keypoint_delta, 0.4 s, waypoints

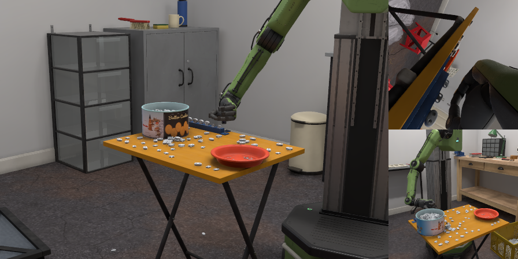R 68 392 1761, -75 4 -66, 66 2 -75, 0, tips 17 40 106, 19 52 108, 7 44 67, -10 42 59. Base. Camera 444, 0 24 97, 100 -1 0

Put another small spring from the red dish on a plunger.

R501507496498501503497501502t500502499i500498499m500500500r500500500 B500500500
